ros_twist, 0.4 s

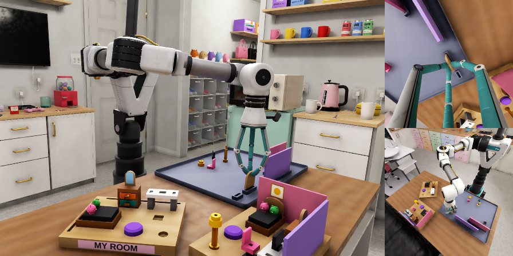R 699 -68 70, 0 0 -100, 50 -87 0, 2, tips 0 -6 199, 10 6 200, -5 2 199. Base. Camera 1124 -841 374, -64 74 -20, 75 66 3

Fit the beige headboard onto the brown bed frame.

twist: {linear: {x: -0.052, y: -0.156, z: 0.128}, angular: {x: 0.04, y: 0.00, z: 0.22}}
gripper: {position: 0.000}
thumb: {thumb_x: 0.000, thumb_y: 0.000, thumb_z: 0.000}
index: {index_x: 0.000, index_y: 0.000, index_z: 0.000}
middle: {middle_x: 0.000, middle_y: 0.000, middle_z: 0.000}
cmd_vel: {linear: {x: 0.000, y: 0.000}, angular: {z: 0.000}}
